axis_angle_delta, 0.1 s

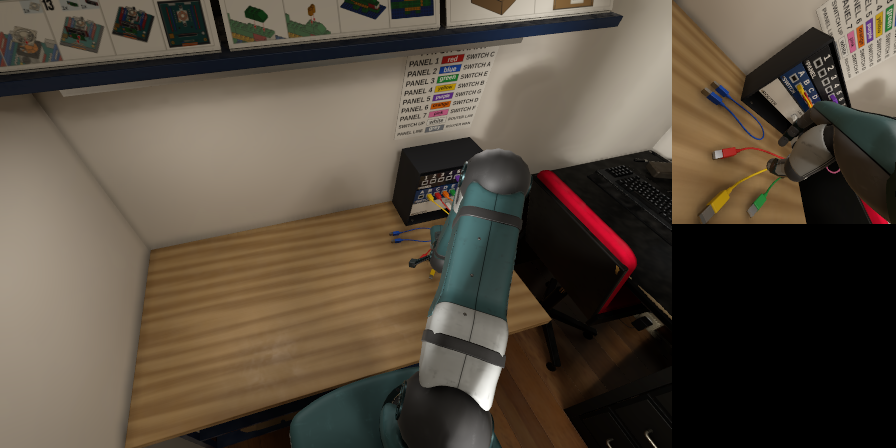R 539 -331 898, 18 -34 -92, 89 -34 30, 13, tips 15 27 124, 15 67 126, 6 43 74. Base. Head -15 49. Camera 15 153 1725, 64 -17 -75, -26 -97 0

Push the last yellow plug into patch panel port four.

position: -1.3 -1.6 -2.1; rotation: 0.41 0.91 0.04 12.6; thumb: 0.0 0.0 0.0; index: 0.0 0.0 0.0; middle: 0.0 0.0 0.0
base: 0.0 0.0 0.0
